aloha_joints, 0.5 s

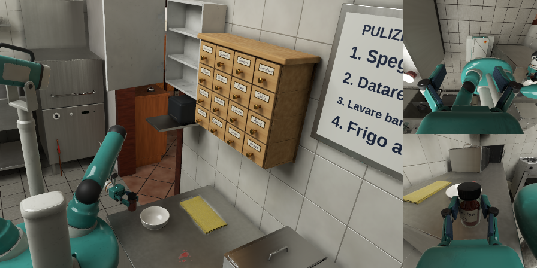R joints 33 45 137 -53 95 21, 81 -400 966, -94 -35 -1, -35 94 0, 46. L joints -24 16 56 -20 115 17, 415 197 1323, 0 0 -100, 0 -100 0, 96. Torso joints 575. Camera -1155 73 1943, 75 -52 -41, -54 -84 8
[-0.421, 0.284, 0.971, -0.353, 2.010, 0.289, 1.00, 0.582, 0.789, 2.396, -0.918, 1.653, 0.367, 0.48, 0.575]

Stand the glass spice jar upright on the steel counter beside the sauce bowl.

[-0.421, 0.285, 0.971, -0.353, 2.010, 0.289, 1.00, 0.618, 0.899, 2.338, -0.951, 1.625, 0.410, 0.38, 0.575]
